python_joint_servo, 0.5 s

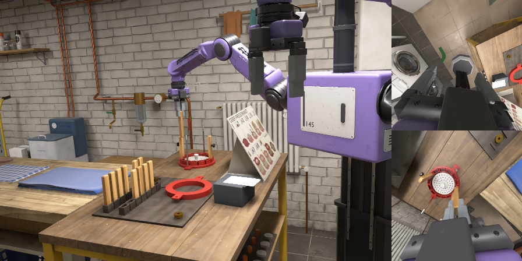R joints 156 38 -73 67 38 -84 -145, 219 -770 260, 0 0 -100, 100 -3 0, 11. L joints 149 22 40 70 4 -118 65, 536 211 436, 0 0 -100, 0 -100 0, 94. Torso joints 827. Base. Camera 1017 713 494, -50 -84 -19, -85 52 -6
right.servo_j([2.722, 0.671, -1.281, 1.164, 0.666, -1.472, -2.530])
right.gripper.move(0.011)
left.servo_j([2.603, 0.386, 0.697, 1.219, 0.074, -2.056, 1.138])
left.gripper.move(0.094)
torso.move(0.827)
base.move(0.000, 0.000, 0.000)

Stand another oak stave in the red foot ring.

right.servo_j([2.611, 0.786, -1.191, 1.244, 0.626, -1.200, -2.661])
right.gripper.move(0.000)
left.servo_j([2.603, 0.389, 0.697, 1.223, 0.070, -2.052, 1.136])
torso.move(0.828)
